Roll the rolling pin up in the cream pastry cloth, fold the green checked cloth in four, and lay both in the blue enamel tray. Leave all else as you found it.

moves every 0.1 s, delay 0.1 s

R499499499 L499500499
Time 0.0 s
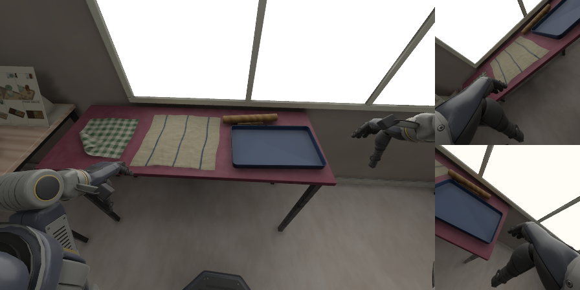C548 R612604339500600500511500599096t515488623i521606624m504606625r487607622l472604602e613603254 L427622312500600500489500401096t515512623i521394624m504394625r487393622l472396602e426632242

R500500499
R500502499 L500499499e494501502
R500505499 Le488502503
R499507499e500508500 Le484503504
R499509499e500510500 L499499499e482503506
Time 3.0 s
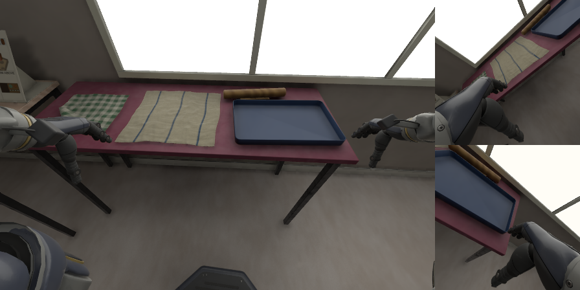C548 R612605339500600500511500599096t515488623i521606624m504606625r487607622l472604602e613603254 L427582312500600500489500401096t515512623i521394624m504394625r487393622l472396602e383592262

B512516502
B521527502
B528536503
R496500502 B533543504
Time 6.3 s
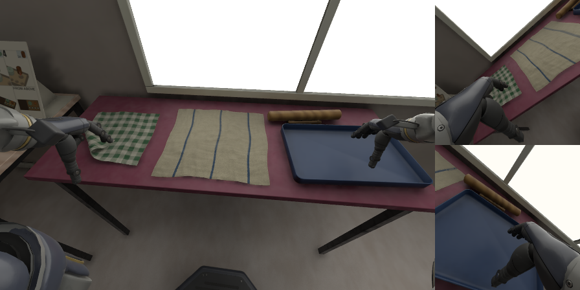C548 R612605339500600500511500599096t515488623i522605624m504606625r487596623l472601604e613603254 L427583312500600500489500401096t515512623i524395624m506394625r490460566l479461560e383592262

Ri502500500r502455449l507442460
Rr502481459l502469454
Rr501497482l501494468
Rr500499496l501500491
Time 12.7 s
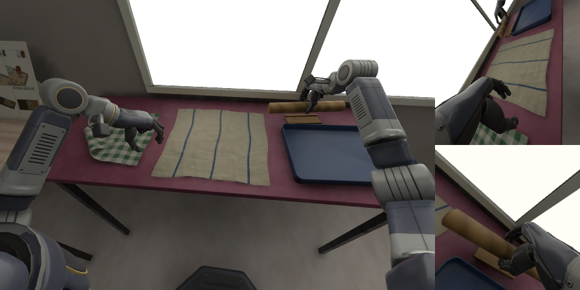C549 R586606395500600507496493600037t515521624i524573625m506574624r490541557l478541552e595584293 L446604342500600500422500438050t515486624i524421625m506421625r490460567l479461560e389595274

Rl500501499
Rr500501499
B499500500
B492505500
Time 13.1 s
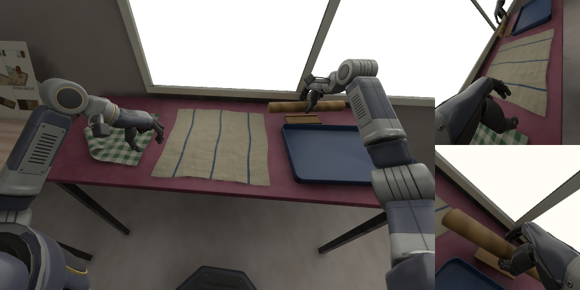C549 R586607395499600507496493600037t515521624i524573625m506574624r490542556l478542551e595584293 L446604342500600500422499438050t515486624i524421625m506421625r490460567l479461560e389595274

B480513501
L498498496501500499500 B472518501
B473517501
B482511501
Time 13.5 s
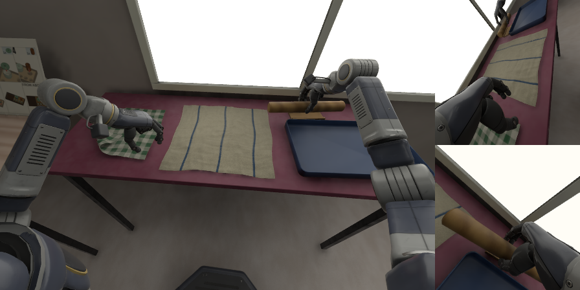C548 R586605395500600508496492600037t515521624i524573625m506574624r490542556l478542551e596584293 L446604342500600501422501438050t515486624i524421625m506421625r490460567l479461560e390596275

hold
L505502505
hold
hold
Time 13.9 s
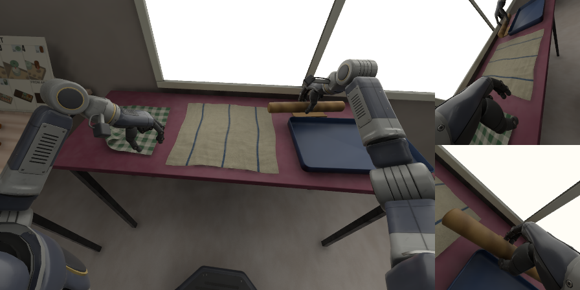C549 R586608395499600506496494600037t515521624i524573625m506574624r490542556l478542551e594584292 L446605342500600500421500438050t515486624i524421625m506421625r490460567l479461560e389595274

hold
hold
hold
hold
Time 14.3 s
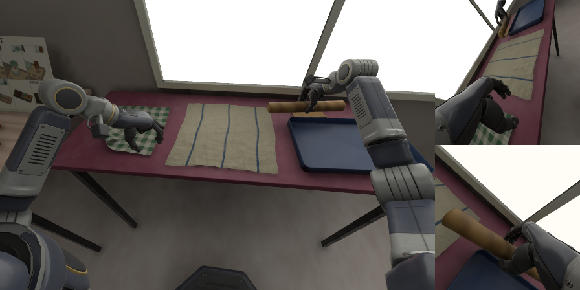C549 R586606395500600507496493600037t515521624i524573625m506574624r490542556l478542551e595584293 L446604342500600500422500438050t515486624i524421625m506421625r490460567l479461560e389595274

hold
hold
R493498496
R484499493500501500500
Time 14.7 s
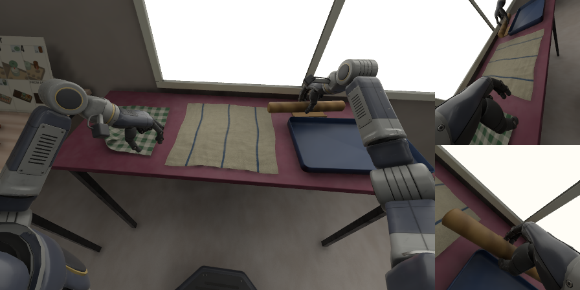C549 R585606395499600507496493600037t515521624i524573625m506574624r490542556l478542551e595584293 L446604342500600500422500438050t515486624i524421625m506421625r490460567l479461560e389595274

R471500490500502500500
R461500487500503500500t503517496r500501500
R454499484500503500500
R451499483500503500500
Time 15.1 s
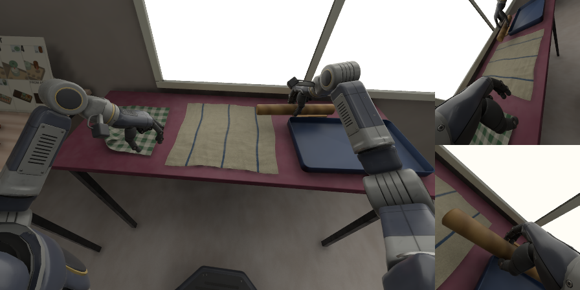C549 R569607390500600507500493600037t516521624i524573625m506574624r490543556l478542551e593589292 L446604342500600500422500438050t515486624i524421625m506421625r490460567l479461560e389595274

R451500483500503500500e488506505
R451500484500503500500e487503507
R451500484500503500500e484502508
R451500483499503500500
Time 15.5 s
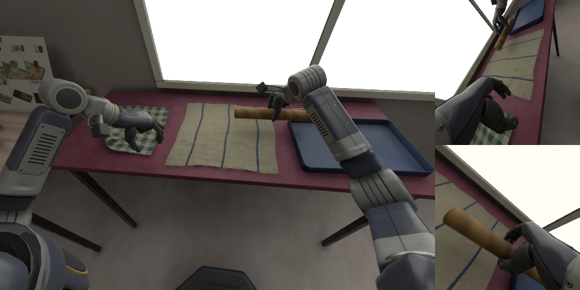C549 R547608383500600508505492600037t516521624i524573625m506574624r490543556l478542551e587592294 L446604342500600500422500438050t515486624i524421625m506421625r490460567l479461560e389595274

R451499483499503500500
R452499484500503500500
R452500484500503500500
R454502484e475498510
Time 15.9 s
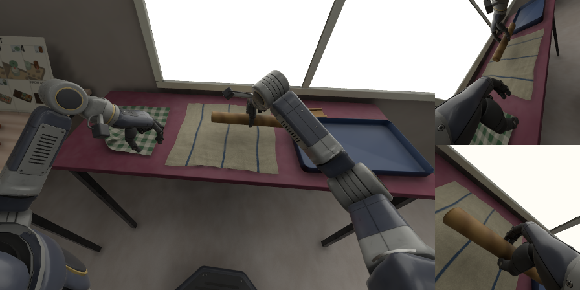C549 R525608376501600507510493599037t516521624i524573625m506574624r490543556l478542551e576593299 L446604342500600500422500438050t515486624i524421625m506421625r490460567l479461560e389596274

R459508486500502500500e478500507
R467513488e481504503
R476518491e486507499
R485520494e492509497
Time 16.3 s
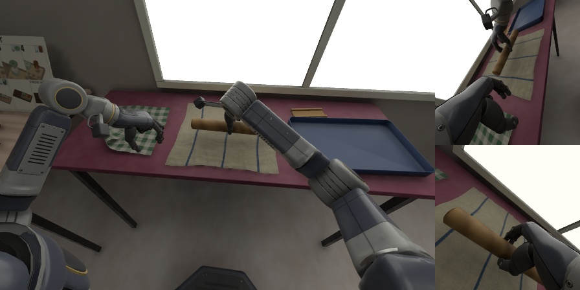C549 R510614371501600507511493599037t516521625i524573625m506574624r490543556l478542551e568594300 L446604342500600500422500438050t515486624i524421625m506421625r490460567l479461560e390595274

R492517496500500501500e496508497
R497511497t500517496m500494499
R499505498
R500502499
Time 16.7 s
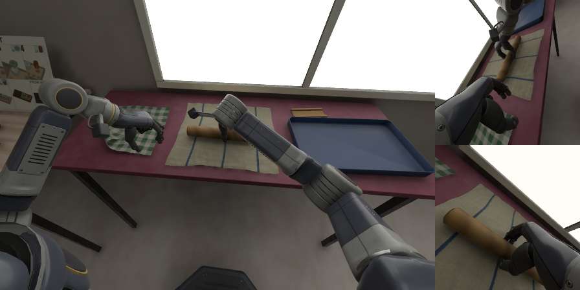C549 R507620370500600507512493599037t515521624i524573625m506574625r490543556l478542551e567597299 L446604342500600500422500438050t515486624i524421625m506421625r490460567l479461560e390595274

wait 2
R501500499t501513498i499492499m500495499
Rt500504500i500497500m500498500
Rt500499500i500501500m500501500
Rt500498500i500502500m500502500
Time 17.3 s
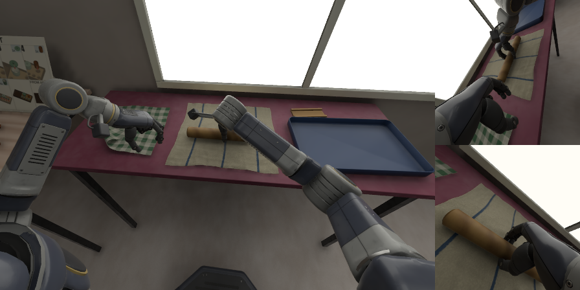C549 R507620370500600507512493599039t515520625i524574626m506574625r490543556l478542551e567597299 L446604342500600500422500438050t515486624i524421625m506421625r490460567l479461560e390595274

Rt500497500i500504500m500504500
Rt500496500i500504500m500505500
Rt500494500i500505500m500505500r500499502l500498504
Rm500502500r500498506l500499503
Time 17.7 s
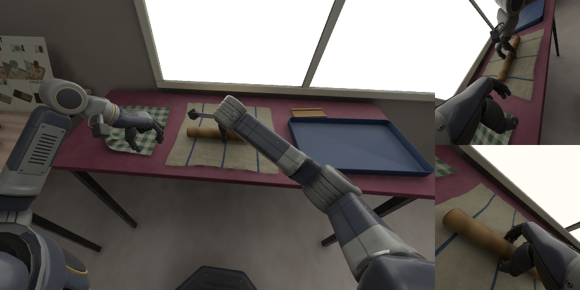C549 R507621370500600507512493599048t515516625i524578626m506579625r490543557l478541551e567597299 L446604342500600500422500438050t515486624i524421625m506421625r490460567l479461560e390595274

Rm500501500r500499504l501498506
Rr500499503
Rr500498503l500500503
R501495499r500498504l500500502
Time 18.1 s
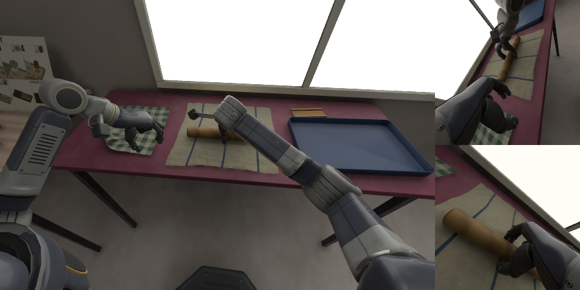C549 R507621370500600507511493599052t515513625i524580626m506580625r490541562l479539557e567597299 L446604342500600500422500438050t515486624i524421625m506421625r490460567l479461560e390595274

R501490499l500500502
R501482499r500500502
R501477498500499500500t500501500i500499500r500501502
R504479495500495500500t500505500i499497500m500498500r500501500 L503500499500502500500
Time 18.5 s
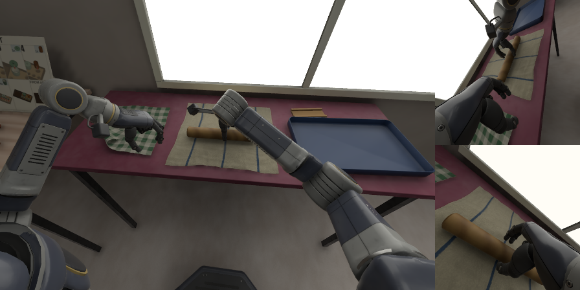C549 R507614370500600507511493599052t515513625i524580626m506580625r490540565l478539559e566594301 L446604342500600500422500438050t515486624i524421625m506421625r490460567l479461560e390595274

R507484492500491500500t500500499i500499500m500500501r500501501 L505501499500505500500
R511490489500487500500t500500499m500499500 L507502499500507500500
R513496487499483499500t500499500e523504492 L508502500500509500500
R514498485499482499500e524505490 L508502500500510500500
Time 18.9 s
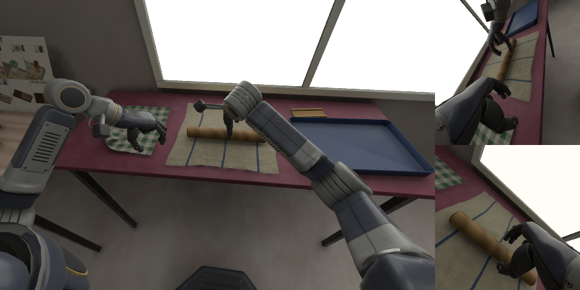C549 R511609365500600506491494599050t515514624i524579626m506579625r490540566l478539559e574595299 L449605342500600500416500446050t515486624i524421625m506421625r490460567l479461560e391595276

R514498485499481500500e522506488 L508502500500509500500
R513498485499481500500e521507487 L509503499501509500500
R514499485499482500500 L508503499501509500500
R514499485499482500500 L508503500500509500500
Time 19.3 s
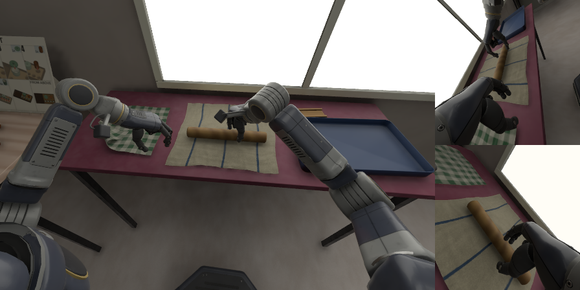C549 R517609359499600505463495593049t515514625i524579626m506579625r490540566l478539559e583598293 L452607343501600500409501459050t515486624i524421625m506421625r490460567l479461560e392596279

R514498485499481499500 L508502500500509500500
R513498485499481499500 L508502500500509500500
R513498485499481500500 L508502499500510500500
R514499485499481500500 L508503499500510501500
